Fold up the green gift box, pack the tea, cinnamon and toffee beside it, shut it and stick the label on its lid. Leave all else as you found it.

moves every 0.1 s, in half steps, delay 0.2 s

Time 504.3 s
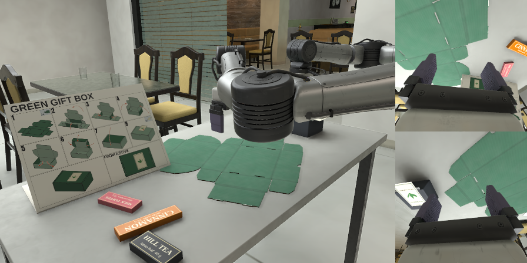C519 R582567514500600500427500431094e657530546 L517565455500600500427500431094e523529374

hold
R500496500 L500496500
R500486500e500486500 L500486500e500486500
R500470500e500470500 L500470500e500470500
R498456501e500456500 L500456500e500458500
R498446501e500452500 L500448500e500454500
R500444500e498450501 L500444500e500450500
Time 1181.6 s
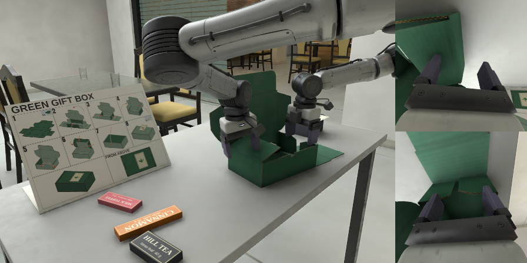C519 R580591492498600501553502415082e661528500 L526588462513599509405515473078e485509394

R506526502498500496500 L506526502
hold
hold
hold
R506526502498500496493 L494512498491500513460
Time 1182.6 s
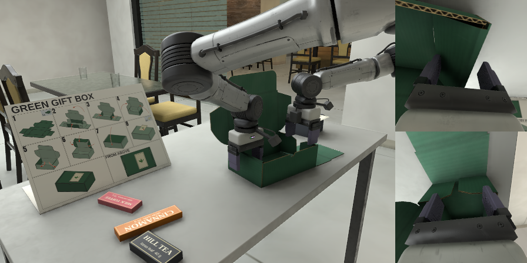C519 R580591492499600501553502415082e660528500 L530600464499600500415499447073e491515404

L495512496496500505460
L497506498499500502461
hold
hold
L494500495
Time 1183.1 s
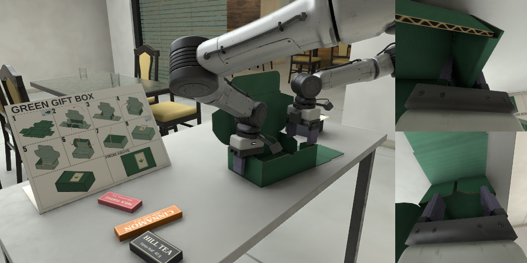C519 R580591492499600500553500415075e660528500 L529604463490599494416489447028e494517407

hold
R502524501500500500500
hold
L496508495493500512496
L496508495494500508500
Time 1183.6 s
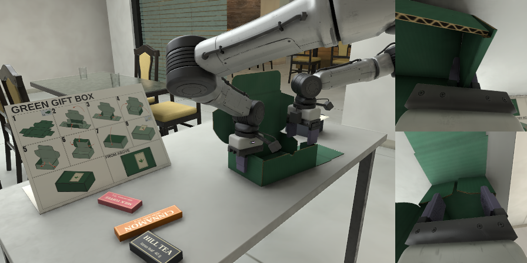C519 R581591492500600500553500415075e660528500 L529603463495600497416494447010e493517405

L498506496496500505500
L496506495496500509500
L496504495491500516504
L496504495490500517500
hold
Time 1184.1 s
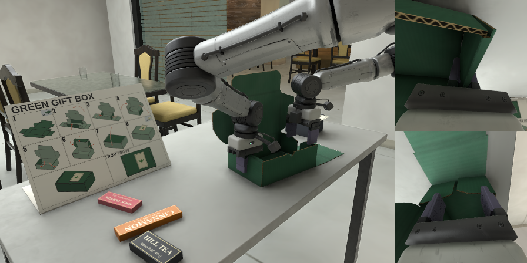C519 R581591492499600500553500415075e660528500 L529604464497600498416496447009e492517404

L495508494
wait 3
L495508494486500522500
L493508492481500529500e526496546
L492508491478500533500
L492510491480500535490
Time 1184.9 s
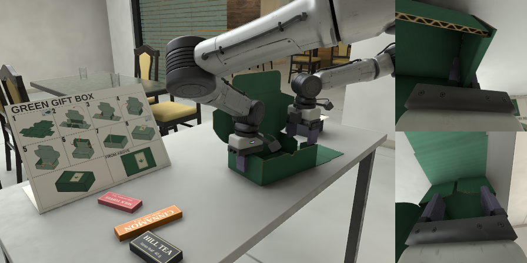C519 R581591492500600500553500415075e660528500 L529603464495600497416494447010e493517405

L492512491479500532500
hold
L492516491
hold
hold
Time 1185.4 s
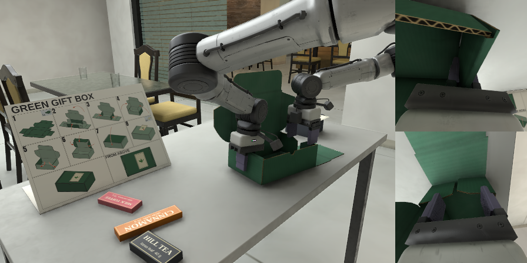C519 R581591492500600500553500415075e660528500 L529602464489599493416487447012e494516408

hold
L493516492487500521510
L493516492491500516506
L494516491490500517500
L494514491487500521500
L494516491492500514500
L500508497500500500500
L500506497508500489500
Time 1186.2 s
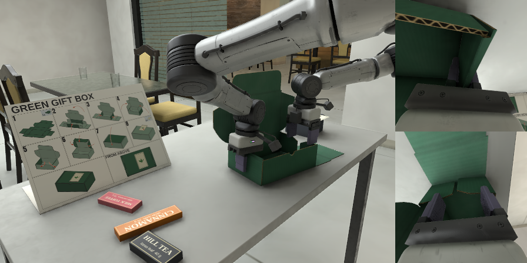C519 R580591492499600500553500415075e660528500 L528604463491599495416489447017e493517407

L501510498509500484500
L500516497508500489500
L495522496
L495524494500500500500
L495528494
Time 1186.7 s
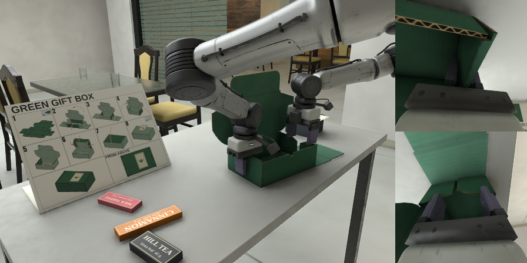C519 R580591492499600500553500415075e660528500 L529605464500600500415500447018e492518403

hold
hold
hold
L492512494499500502490
L492502494e498492503
L495496494497500508500e502490511
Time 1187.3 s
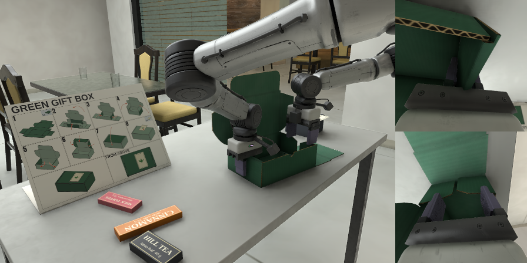C519 R580591492499600500553500415075e660528500 L529606464500600500415500447018e492519403

L495492496492500514500
L495494496491500516500
L495498496492500514500
L495504496493500512496
L495506496493500512500
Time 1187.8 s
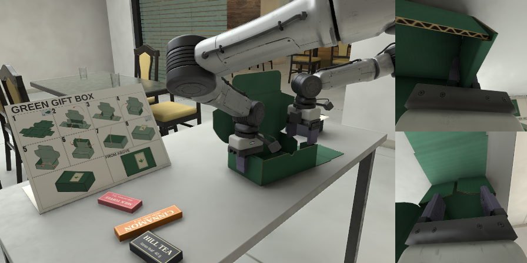C519 R581591492499600500553500415074e660528500 L529604463495600497416494447010e493517405

hold
L494508495492500514504
L494508495493500512500
L495508496498500506500
L498508496502500497500
L500506497506500492500
